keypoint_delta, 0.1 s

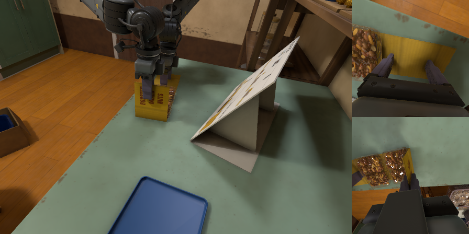R -59 338 524, 0 100 0, -16 0 -99, 8. L -9 418 758, 0 100 0, 16 0 99, 84. Base. Camera 432, 5 63 78, 100 -8 0

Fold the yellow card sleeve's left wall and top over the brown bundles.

R499504495506500539493500460 L500503501501500504500500495 B500500500
